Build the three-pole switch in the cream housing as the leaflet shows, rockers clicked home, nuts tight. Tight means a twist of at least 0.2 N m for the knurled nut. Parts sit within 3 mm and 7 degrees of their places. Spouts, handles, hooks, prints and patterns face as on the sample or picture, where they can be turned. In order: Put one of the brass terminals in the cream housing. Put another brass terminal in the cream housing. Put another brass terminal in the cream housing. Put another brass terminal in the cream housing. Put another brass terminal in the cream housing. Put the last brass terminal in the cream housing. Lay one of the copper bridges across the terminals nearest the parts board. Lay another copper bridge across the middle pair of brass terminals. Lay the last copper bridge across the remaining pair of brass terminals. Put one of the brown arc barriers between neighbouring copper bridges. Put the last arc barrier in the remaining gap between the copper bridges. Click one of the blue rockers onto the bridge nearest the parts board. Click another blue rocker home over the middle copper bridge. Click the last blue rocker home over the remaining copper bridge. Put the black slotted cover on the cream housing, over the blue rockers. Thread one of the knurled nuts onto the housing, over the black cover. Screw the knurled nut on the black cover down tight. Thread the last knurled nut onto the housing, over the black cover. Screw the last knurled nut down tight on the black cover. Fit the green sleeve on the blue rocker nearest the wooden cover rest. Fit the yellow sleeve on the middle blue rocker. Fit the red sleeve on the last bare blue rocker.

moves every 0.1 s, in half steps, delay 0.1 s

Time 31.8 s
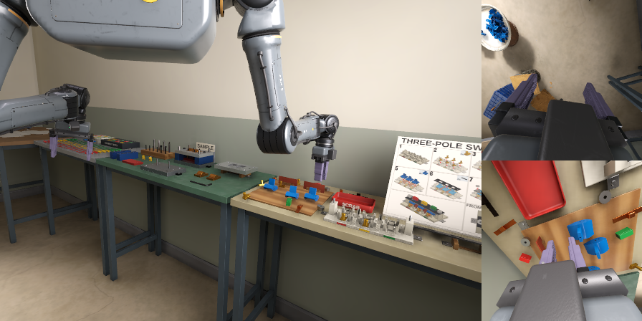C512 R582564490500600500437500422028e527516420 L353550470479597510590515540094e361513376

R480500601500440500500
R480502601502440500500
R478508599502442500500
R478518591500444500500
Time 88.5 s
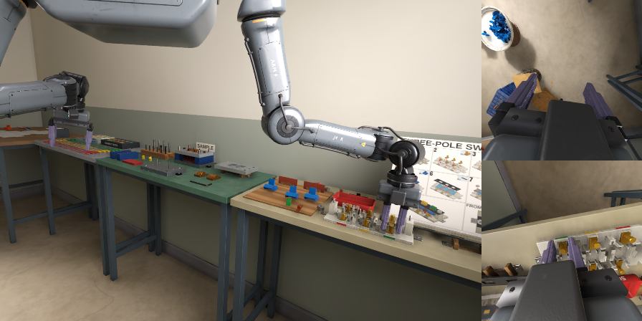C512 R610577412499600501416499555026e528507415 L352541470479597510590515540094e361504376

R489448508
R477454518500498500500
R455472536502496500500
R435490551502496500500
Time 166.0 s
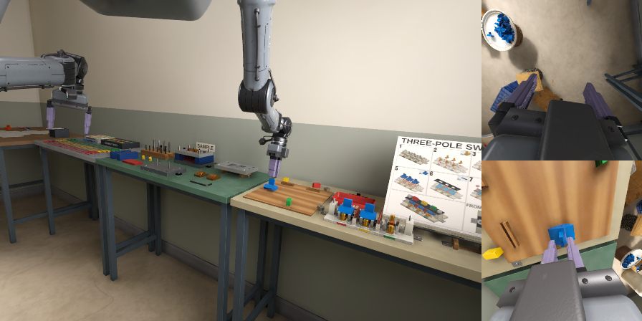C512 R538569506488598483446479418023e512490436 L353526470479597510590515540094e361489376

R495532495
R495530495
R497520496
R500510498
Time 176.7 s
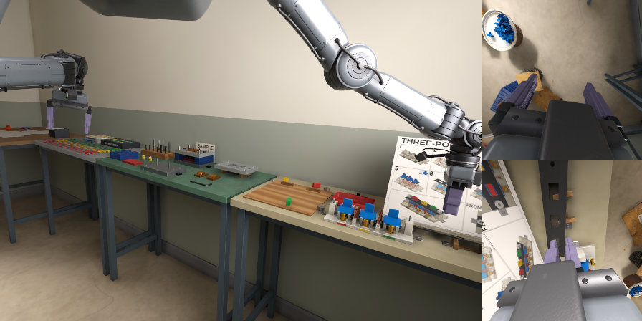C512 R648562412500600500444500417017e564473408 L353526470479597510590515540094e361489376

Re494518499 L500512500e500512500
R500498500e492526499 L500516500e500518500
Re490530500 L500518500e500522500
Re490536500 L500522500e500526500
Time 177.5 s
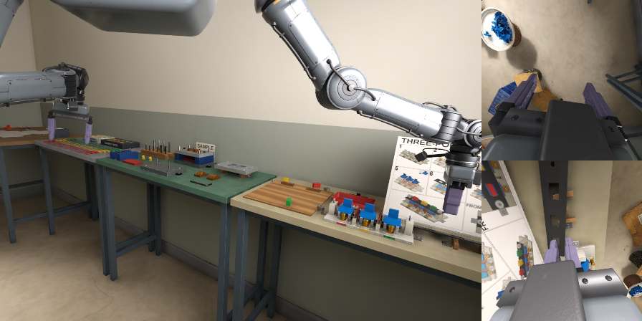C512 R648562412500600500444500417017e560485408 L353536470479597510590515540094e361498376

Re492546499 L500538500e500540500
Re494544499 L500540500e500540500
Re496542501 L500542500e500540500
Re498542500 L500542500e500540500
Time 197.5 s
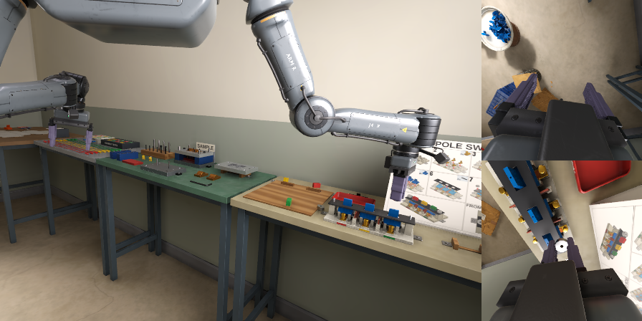C512 R623560427500600501566500576023e545501411 L353541470479597510590515540094e361504376

R516518447498460498500e509496454
R508520472498476498500e502500465
R504516489e497502484
R502510500
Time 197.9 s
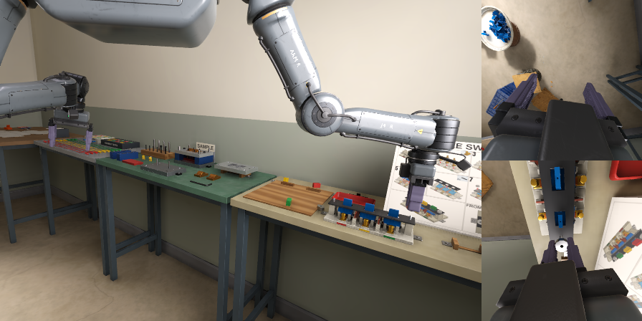C512 R626563417500600500544500590023e547500403 L353541469479597510590515540094e361504376

R500506500
hold
R500502502
hold
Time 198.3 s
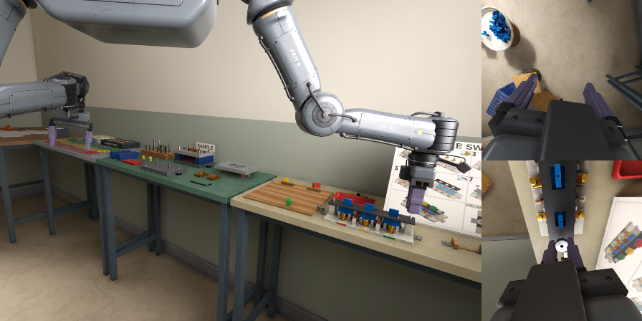C512 R626565417500600500544500590023e547500401 L353541470479597510590515540094e361504376

R500500500
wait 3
R500502500502500500500
R502506498
R499510496
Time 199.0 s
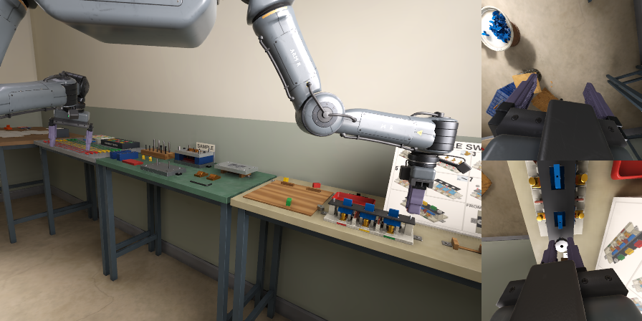C512 R626565417501600501544499590023e547500401 L353541470479597510590515540094e361504376

R500512498
R502508502
R503502504
R501502506
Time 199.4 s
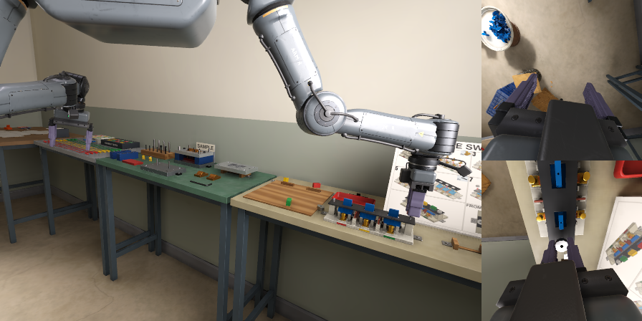C512 R626567416500600501544499590023e547500399 L353541470479597510590515540094e361504376

R497502505
R496500501
R497500496
R502502498
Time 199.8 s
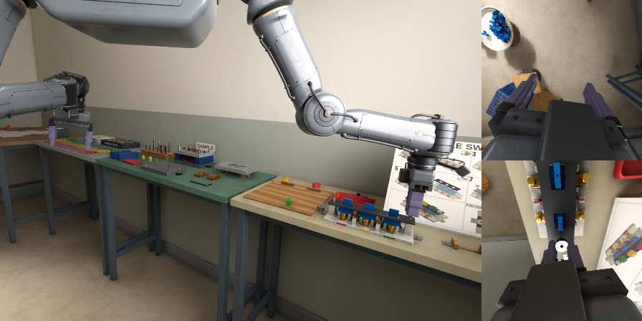C512 R626567417501600501544499590023e547501399 L353541470479597510590515540094e361504376

R504502501
R502502502
R500502500
hold
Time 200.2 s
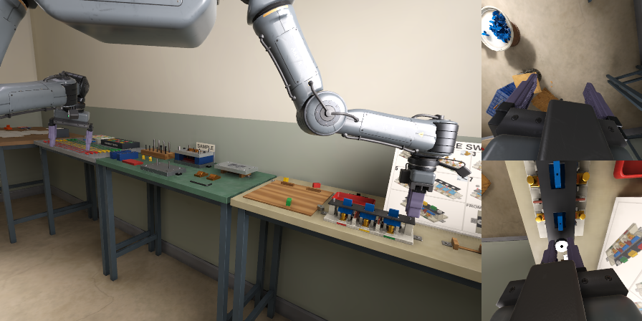C512 R626567417500600501544499590023e547500399 L353541470479597510590515540094e361504376

hold
R500502500
R500506500
R500506500
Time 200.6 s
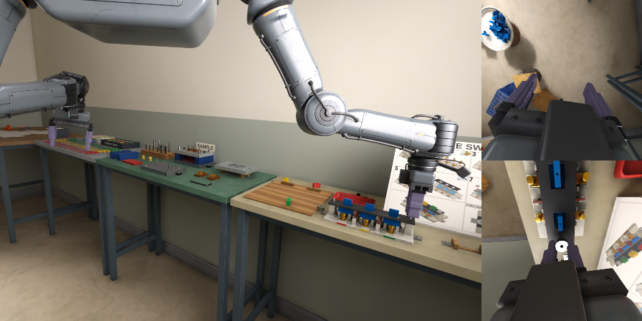C512 R626568417501600501544499590023e547500399 L353541470479597510590515540094e361504376

R500504500500504500500
R500502500500530500500
R500502500502558500500
R500502500502582500500
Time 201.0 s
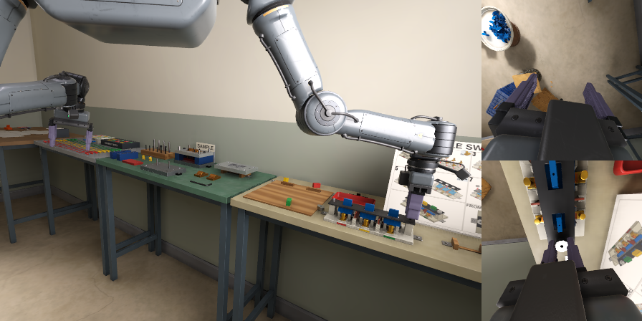C512 R626569417500600501552499585023e547501399 L353541470479597510590515540094e361504376

R500502500502598500500
R500502500502604500500
R500502500502606500500
R500502500500606500500
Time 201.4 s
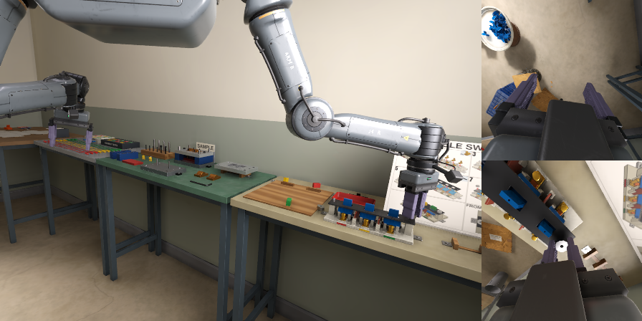C512 R626569416501600500595499531023e541504403 L352541470479597510590515540094e361504376

R500502500500606500500
R500502502502606498500
R500502502502606498500
R500502502500606500500
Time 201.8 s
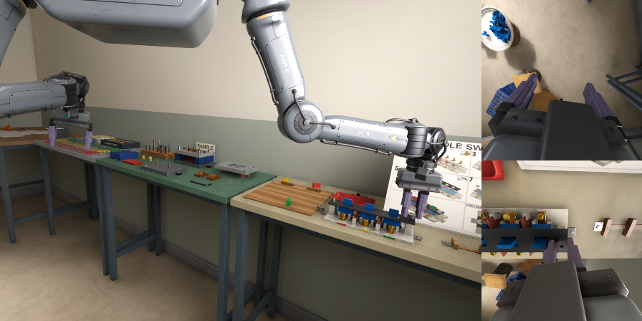C512 R626569416501600499588499453023e537505405 L353541470479597510590515540094e361504376

R500502502500606500500
R500502502500606498500
R500502502500604498500
R500502502500604498500
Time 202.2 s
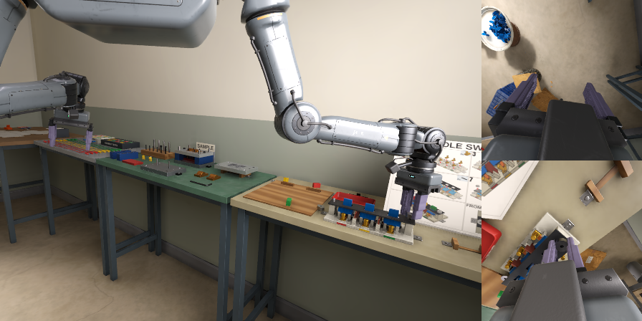C512 R625569417500600499527499404023e536506407 L353541470479597510590515540094e361504376

R502502502500606498500
R502502502500606498500
R502500502500606498500
R502500502500606500500
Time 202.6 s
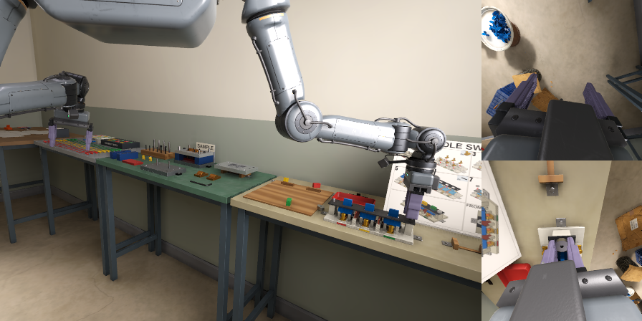C512 R626569417499600499449499414023e537505409 L353541470479597510590515540094e361504376

R502500502500606500500
R502500500500606498500
R502500500500604498500
R502500500500606500500
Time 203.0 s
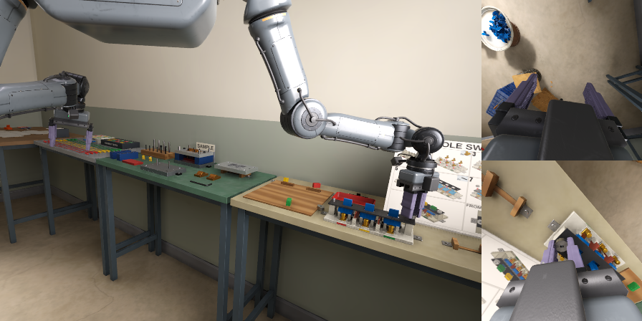C512 R626569417499600499403499478023e541503413 L353541470479597510590515540094e361504376

R502500500502606500500
R502500500502606498500
R502500498500606498500
R502500498500606500500
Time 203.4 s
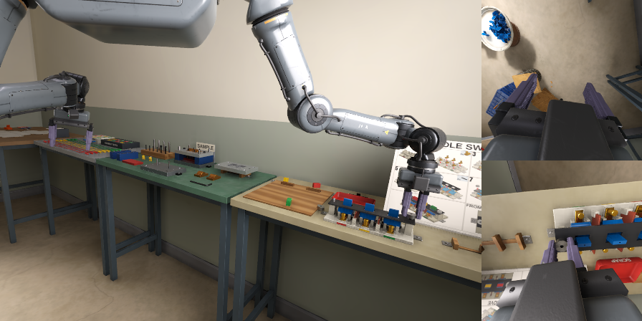C512 R626569417499600500417499555023e547499420 L353541470479597510590515540094e361504376

R502500498500604500500
R502500498500604500500
R500500498500602500500
R500500498500588500500
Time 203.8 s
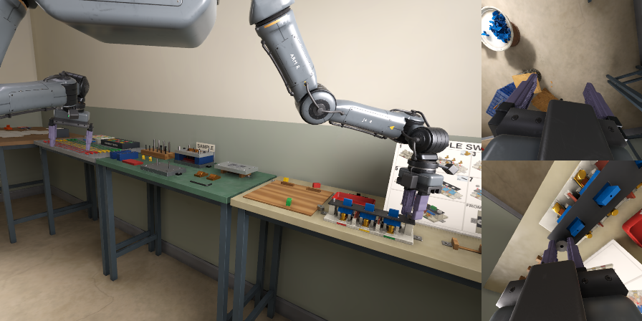C512 R626569417499600501482499598023e553492430 L353541470479597510590515540094e361504376

R500500498500570500500
R500500498500540500500
R500500498500512500500
hold
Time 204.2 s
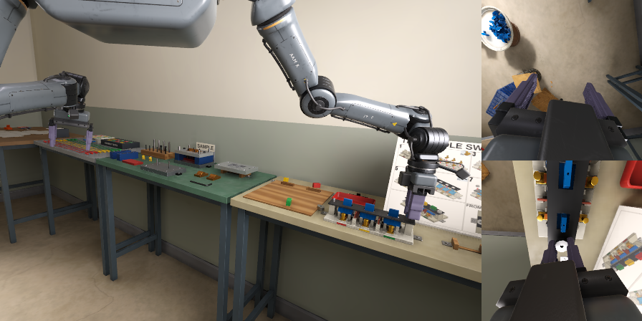C512 R626569417500600501534499594023e555488435 L353541470479597510590515540094e361504376

hold
R500500498500500500510
R500500498500500500506
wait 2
R500500500
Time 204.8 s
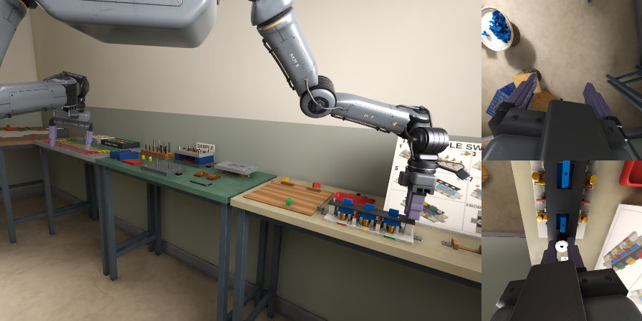C512 R626569417500600501535499594029e555488435 L353541470479597510590515540094e361504376

hold
R500500502500484500500
R500500500500458500500
R498500500500434498500e484522478
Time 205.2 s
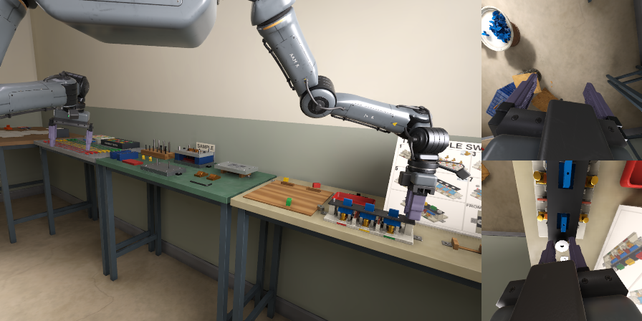C512 R626569417500600501530499595029e555489435 L353541470479597510590515540094e361504376

R498502500500414498500
R498502500500404500500
R500500502500402500500e480526463
R502500502502402498500
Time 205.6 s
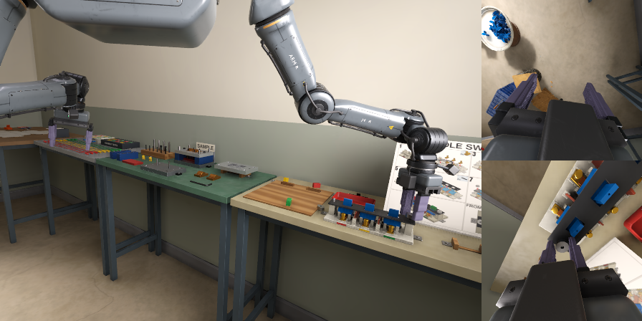C512 R626569417500600501469499595029e551494429 L352541470479597510590515540094e361504376

R498502500502404500500
R498500500500402498500
R500500500500402498500
R500502500500404500500
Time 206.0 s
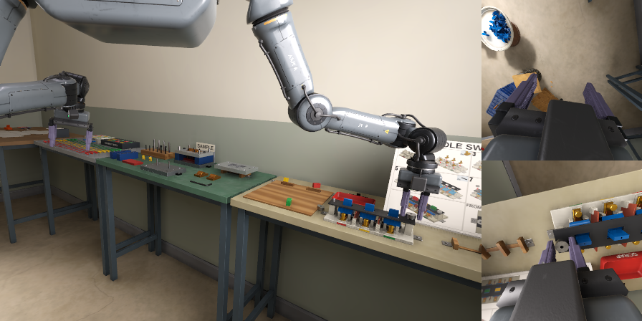C512 R626569417500600501412500547029e546499421 L353541470479597510590515540094e361504376

R502500500502404500500
R500500500502402498500
R500500500500402498500
R500500500500404498500
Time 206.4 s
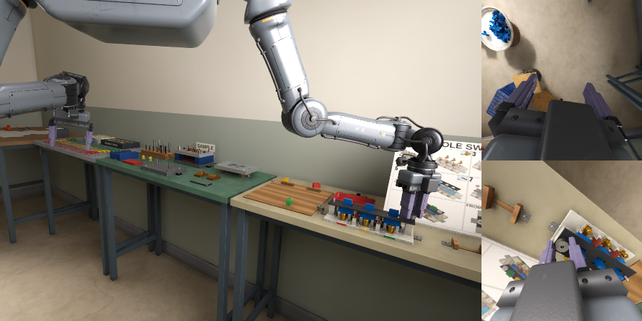C512 R626569417500600501404500473029e541503415 L353541470479597510590515540094e361504376

R502498500502404500500
R500500500500402500500
R500500500500402498500
R500500500502404498500
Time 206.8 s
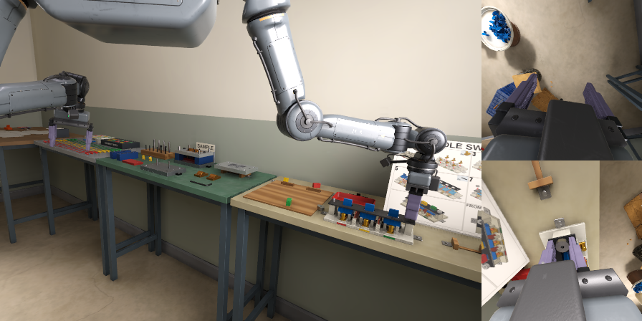C512 R626569417500600501449500414029e538505411 L353541470479597510590515540094e361504376

R500500502500404500500
R500500500500410500500
R500500500500424500500
R500500500500450500471
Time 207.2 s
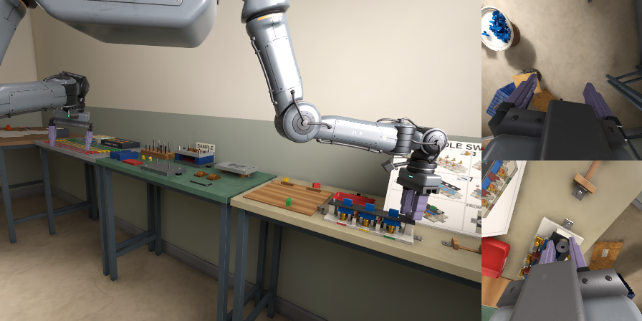C512 R626569417500600501520501402029e536505408 L353541470479597510590515540094e361504376

R500500500502480500500
R502500500502496500500
hold
hold
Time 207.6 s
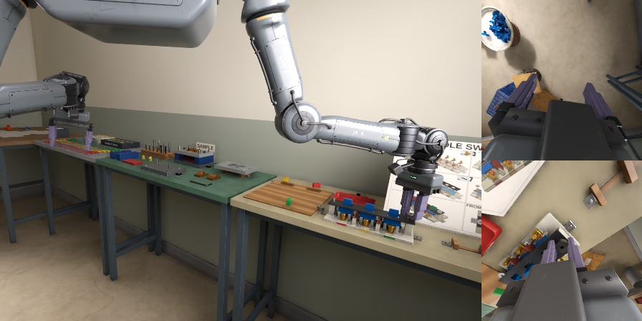C512 R626569417500600501542501409024e536505408 L353541469479597510590515540094e361504376

hold
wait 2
R500500502500528500500
R500500502500558500500
R500500502500580500500
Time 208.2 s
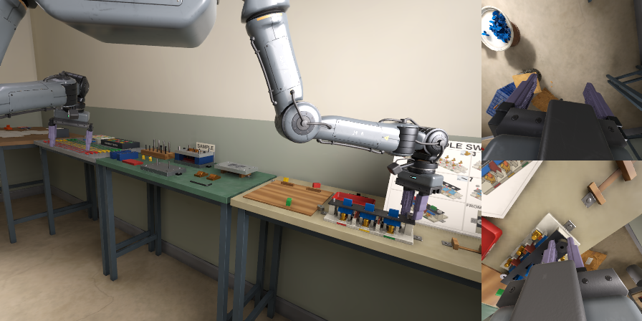C512 R626569417500600501534501406023e536505408 L353541469479597510590515540094e361504376

R500500502500596500500
R500500502500602502500
R500500502500602502500
R500500502500602502500
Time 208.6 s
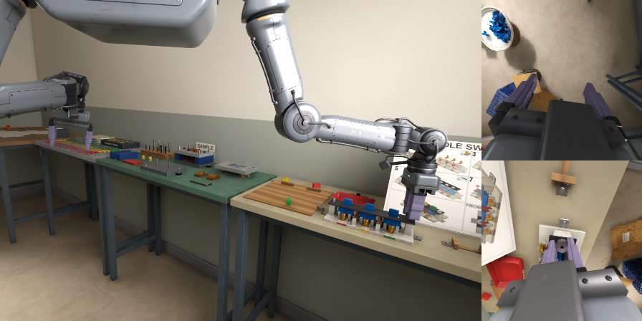C512 R626569417500600501467501406023e537505410 L353541469479597510590515540094e361504376

R500500502502602502500
R500500502502602502500
R500500502500602502500
R500500502500602502500
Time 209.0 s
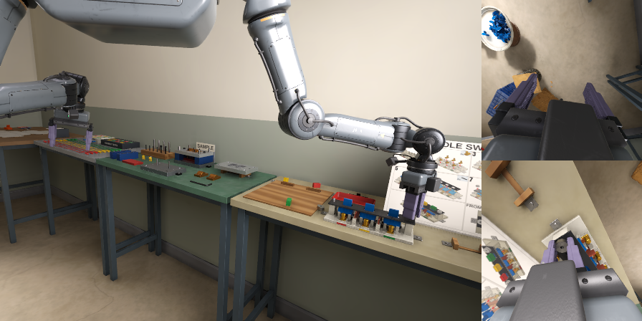C512 R626569417500600501410500456023e540503413 L353541470479597510590515540094e361504376

R500500502502602500500
R500500502502602500500e521484527
R500500502502602502500
R500500502502604502500
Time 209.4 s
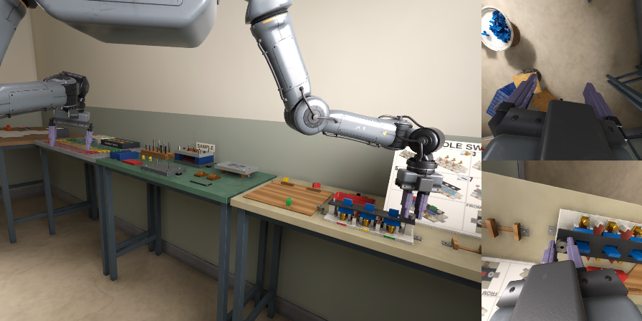C512 R626569417500600500405500532023e545500419 L353541470479597510590515540094e361504376

R500500502502604502500
R500500502502602502500
R500500502502602502500e522474537
R500500502502602502500
